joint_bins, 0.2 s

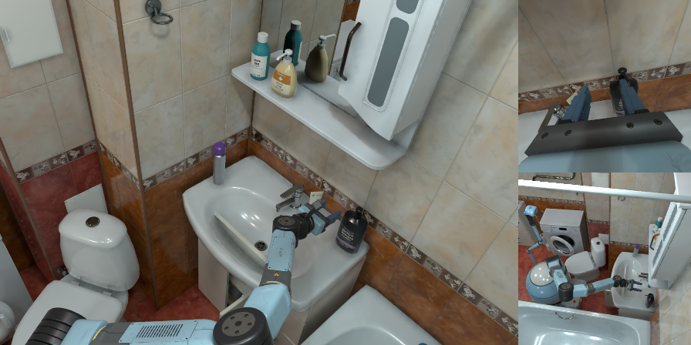R joints 58 64 74 102 -163 35 -73, 1017 -152 699, 98 -1 -22, -1 -100 -1, 54. Camera 106 -637 1780, 54 48 -69, 72 -68 9

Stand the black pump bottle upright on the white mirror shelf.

131 152 138 117 125 125 104 145
